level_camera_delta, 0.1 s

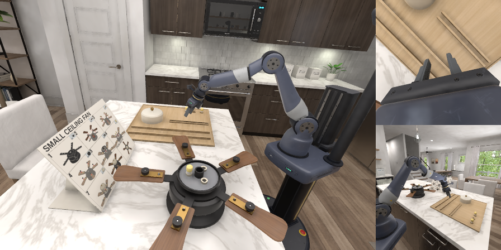R 38 479 1041, -33 92 22, 51 -2 86, 42. Base. Camera 614, 3 47 88, 100 -7 0

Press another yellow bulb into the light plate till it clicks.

R497512565501507502500 B500500500
